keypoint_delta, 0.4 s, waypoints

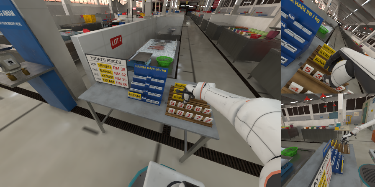R 340 521 508, 4 99 15, 34 -16 93, 21, tips 21 46 177, 34 87 178, 9 88 178, -14 58 93, -30 56 84. Base. Head 20 42. Camera 637, 0 67 75, 100 0 0

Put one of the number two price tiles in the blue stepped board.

R653493456501500488497506481t500501500i500500500m500500500r500500500l500500500 B500500500 E499500
